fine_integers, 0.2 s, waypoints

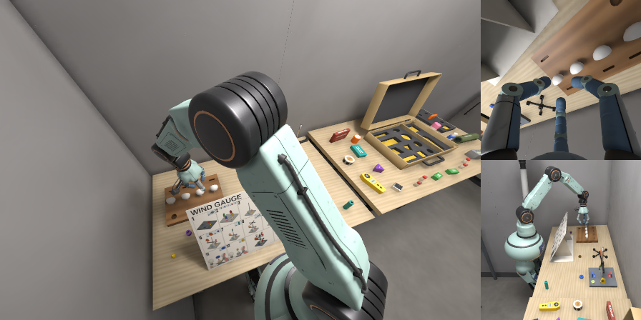R 428 264 166, 1 -17 -99, 91 41 -7, 38, tips 0 -27 147, 23 14 146, -23 13 147. Base. Camera 43 190 771, 60 -17 -78, -27 -96 0
42821,26413,16598,16462,25510,-2148,3789,0,-2695,14686,2336,1362,14632,-2327,1340,14653,0,0,0

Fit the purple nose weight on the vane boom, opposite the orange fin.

40205,31750,14597,15643,25920,-1930,3761,0,-2678,14682,2264,1360,14657,-2301,1333,14616,-16,-2,1
